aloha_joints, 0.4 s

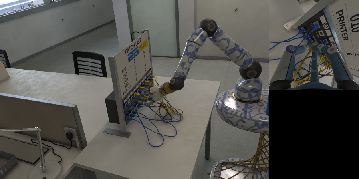R joints -11 38 33 113 64 -50 12, 603 252 198, 83 -3 -56, 25 -88 41, 5, tips 0 -14 145, 3 1 140, -11 8 145. Torso joints 564. Base. Camera 61 1359 938, 41 -78 -47, -90 -41 -12
[-0.186, 0.655, 0.583, 1.981, 1.121, -0.875, 0.209, 0.03, 0.000, -0.014, 0.145, 0.003, 0.001, 0.140, -0.011, 0.008, 0.145, 0.564, 0.000, 0.000, 0.000]

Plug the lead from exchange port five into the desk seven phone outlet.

[-0.182, 0.751, 0.544, 1.862, 1.043, -0.848, 0.198, 0.00, -0.001, 0.004, 0.134, -0.005, -0.003, 0.134, 0.007, -0.011, 0.129, 0.563, 0.000, 0.000, 0.000]
